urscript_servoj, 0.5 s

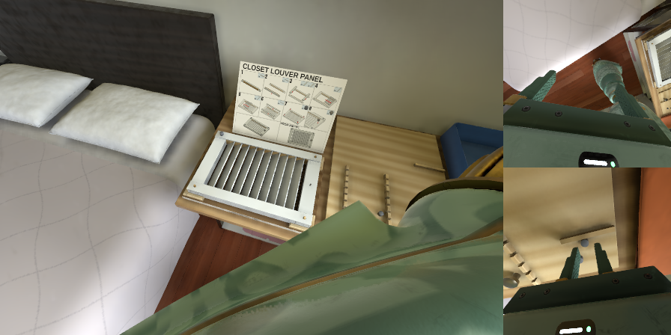R joints -18 26 78 59 54 -97 -7, -33 -685 838, -2 -1 -100, -72 -70 2, 28. L joints 113 -22 79 95 -62 -135 -28, 391 413 1369, 0 0 -100, 0 -100 0, 110. Torso joints 490. Base. Head -28 56. Camera 88 -34 1516, 49 -26 -83, -47 -88 0
servoj([-0.3219, 0.4530, 1.3574, 1.0234, 0.9418, -1.6873, -0.1195]) # right
rq_move(191) # right
servoj([1.9796, -0.3861, 1.3840, 1.6597, -1.0903, -2.3488, -0.4898]) # left
rq_move(0) # left
set_torso([0.490])
set_base([0.000, 0.000, 0.0000])
set_head([-0.4877, 0.9785])

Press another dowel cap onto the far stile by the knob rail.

servoj([-0.3040, 0.4748, 1.3214, 0.8948, 0.9095, -1.5516, -0.2052]) # right
set_base([0.000, 0.000, -0.0001])
